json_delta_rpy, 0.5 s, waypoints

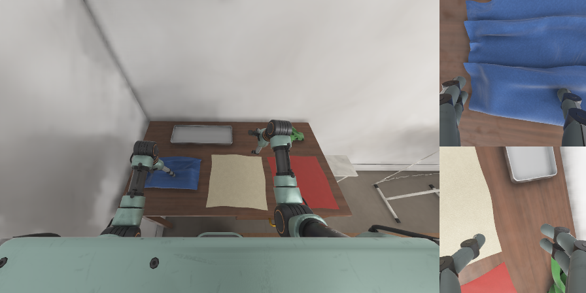R 590 -173 927, 37 15 -91, 92 -22 34, 79, tips 0 -49 146, 12 47 147, -12 47 147. L 447 334 839, -1 11 -99, 0 -99 -11, 126, tips 0 75 146, 12 -75 147, -12 -74 147. Base. Head 0 55. Camera 126 24 1560, 57 -1 -82, 0 -100 2

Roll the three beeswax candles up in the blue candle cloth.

{"right": {"position": {"x": 0.1, "y": 0.2, "z": -0.1}, "thumb": {"thumb_x": 0.0, "thumb_y": -0.3, "thumb_z": 0.0}, "index": {"index_x": 0.0, "index_y": 0.9, "index_z": -0.1}, "middle": {"middle_x": 0.0, "middle_y": 0.2, "middle_z": -0.1}}, "left": {"position": {"x": 12.0, "y": 0.4, "z": -3.1}, "thumb": {"thumb_x": 0.0, "thumb_y": 0.3, "thumb_z": -0.1}, "index": {"index_x": 0.0, "index_y": 0.7, "index_z": 0.3}, "middle": {"middle_x": 0.0, "middle_y": 0.7, "middle_z": -0.2}}, "base": {"forward": 0.1, "left": 0.0, "turn_left": 0.0}, "head": {"pan": 0.1, "tilt": 0.0}}
